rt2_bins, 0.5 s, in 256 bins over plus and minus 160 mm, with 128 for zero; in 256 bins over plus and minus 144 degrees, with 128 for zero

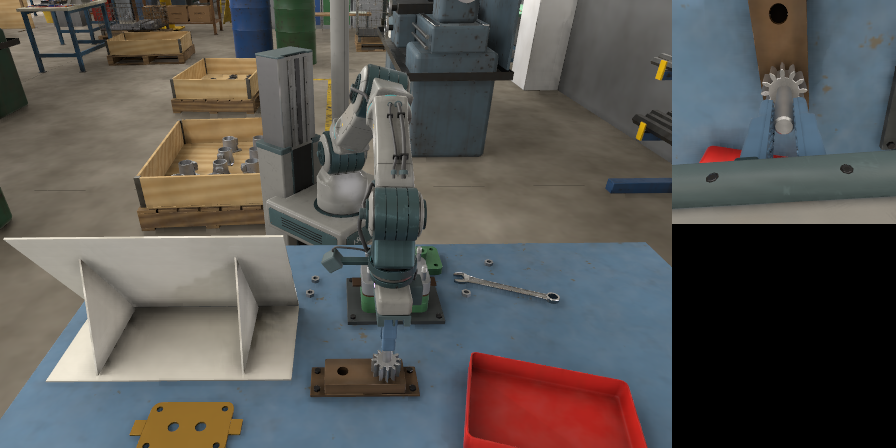R 532 -440 103, 0 0 -100, -66 75 0, 16. Base. Camera 837 -902 635, -57 64 -51, 75 66 -1

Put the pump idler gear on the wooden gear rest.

0 128 128 128 128 128 128 182 128 128 128
